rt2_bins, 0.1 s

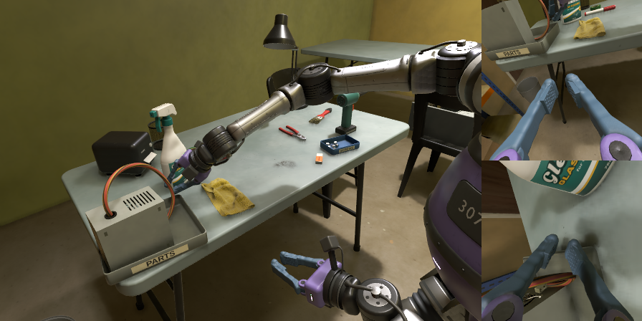R 743 -382 66, 71 -21 -67, -64 19 -74, 13. L 487 -80 30, 63 -75 -21, -77 -64 0, 14. Camera 582 389 548, -5 -88 -48, -99 9 -7

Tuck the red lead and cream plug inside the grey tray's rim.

0 121 127 131 128 128 128 223 128 128 128 128 128 128 220
